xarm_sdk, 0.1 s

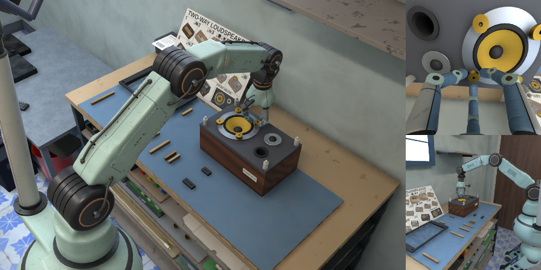R 625 1 161, 0 0 -100, 41 91 0, 28, tips 0 -21 146, 19 11 147, -19 11 146. Base. Camera -233 -644 1115, 49 52 -70, 73 -68 0
arm.set_servo_cartesian([625.5, 0.6, 160.9, 179.8, 0.1, 155.6])
arm.set_gripper_position(166)
arm.move_thumb(0.0, -21.3, 146.1)
arm.move_index(19.1, 11.1, 146.6)
arm.move_middle(-19.4, 11.1, 146.4)
base.move(0.0, 0.0, 0.0)

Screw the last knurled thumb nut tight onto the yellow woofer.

arm.set_servo_cartesian([626.0, 0.2, 161.4, 179.8, 0.1, 185.7])
arm.set_gripper_position(167)
arm.move_thumb(0.0, -21.4, 146.1)
arm.move_index(18.6, 11.5, 146.7)
arm.move_middle(-19.0, 10.8, 146.3)
base.move(0.1, 0.0, 0.0)
